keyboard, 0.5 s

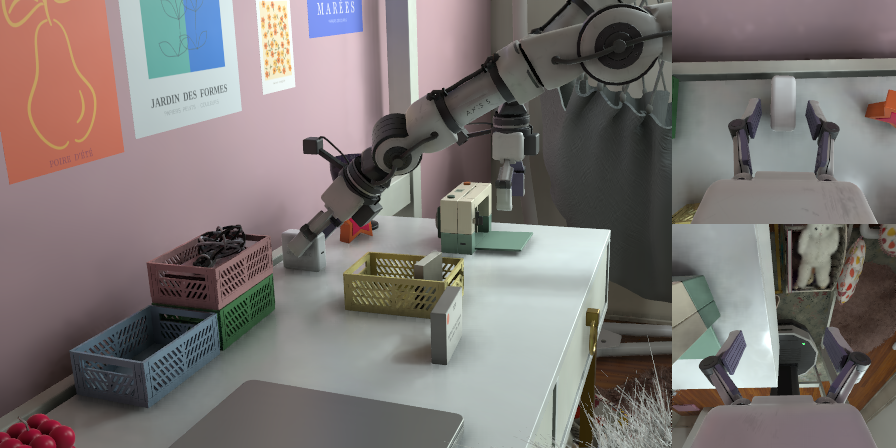R 299 358 1372, 0 100 0, 41 0 91, 96. L -60 343 1152, -62 71 33, 47 0 88, 58. Camera 1151, -1 27 96, 100 5 0

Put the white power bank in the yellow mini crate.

L> r1 x35
